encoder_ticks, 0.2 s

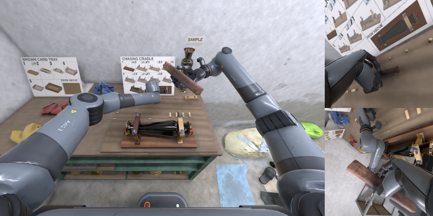R joints 55 43 -27 70 144 -96 112, 581 -65 351, -32 79 52, -27 45 -85, 30, tips 17 24 123, 26 70 125, 6 70 124, -15 70 121. L joints 76 25 -95 58 52 -62 85, 737 99 29, -6 11 -99, -94 -34 2, 0, tips 16 -36 107, 24 -52 109, 6 -45 64, -14 -43 57. Torso joints 629. Base. Head 0 47. Camera 130 0 603, 68 0 -73, 0 -100 0
2674,2538,1741,2841,3682,961,3322,30,17,24,123,26,70,125,6,70,124,-15,70,121,2910,2330,971,2709,2636,1343,3013,0,16,-36,107,24,-52,109,6,-45,64,-14,-43,57,629,0,0,2048,2049,2583

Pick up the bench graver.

2674,2538,1741,2842,3683,961,3323,15,20,53,113,25,52,119,6,61,121,-15,65,120,2910,2333,972,2714,2635,1341,3014,0,20,-51,100,23,-37,98,6,-44,64,-13,-43,57,629,0,0,2048,2049,2583
